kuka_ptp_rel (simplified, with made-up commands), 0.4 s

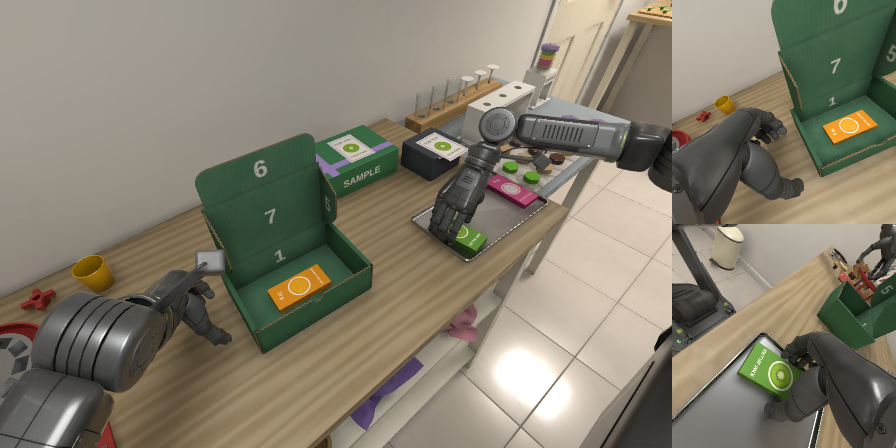R joints 95 68 -93 91 126 -78 -80, 436 -321 22, -1 0 -100, -14 99 1, 67, tips 15 6 124, 21 88 125, 4 88 125, -13 88 121, -27 90 109. L joints 108 64 -91 113 84 -58 55, 503 198 138, -4 -34 -94, -100 9 1, 69, tips 15 -5 124, 21 -89 125, 4 -89 125, -12 -89 121, -27 -87 110. Torso joints 228. Base. Camera 167 219 585, 57 -43 -70, -63 -77 -4

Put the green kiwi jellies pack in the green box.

R: PTP_REL {A1 -0.15, A2 -0.06, A3 0.05, A4 -0.07, A5 -0.03, A6 0.07, A7 -0.06}
R: GRIP(66.1)
R: SET_thumb({thumb_x 0.0, thumb_y 2.6, thumb_z 0.0})
R: SET_index({index_x 0.0, index_y -3.1, index_z 0.0})
R: SET_middle({middle_x 0.0, middle_y -2.3, middle_z -0.2})
R: SET_ring({ring_x 0.0, ring_y -2.5, ring_z 0.6})
R: SET_little({little_x 0.1, little_y -2.6, little_z 0.0})
